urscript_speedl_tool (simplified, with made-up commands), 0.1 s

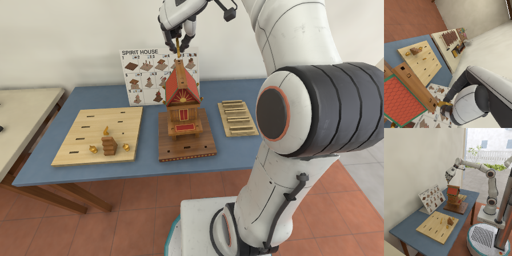R -52 260 594, -7 90 43, -99 0 -15, 0, tips 21 53 176, 23 79 179, 9 64 89, -14 60 79, -31 60 72. Base. Head -4 51. Camera 615, 0 78 63, 100 0 0

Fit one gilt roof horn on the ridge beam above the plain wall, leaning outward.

speedl(in_tool([0.006, -0.001, 0.024, 0.00, -0.01, 0.09]), a=5)
rq_move(255)
set_thumb([0.000, 0.000, 0.000])
set_index([0.000, 0.000, 0.000])
set_middle([0.000, 0.000, 0.000])
set_ring([0.000, 0.000, 0.000])
set_little([0.000, 0.000, 0.000])
set_base([0.000, 0.000, 0.00])
set_head([0.00, 0.00])
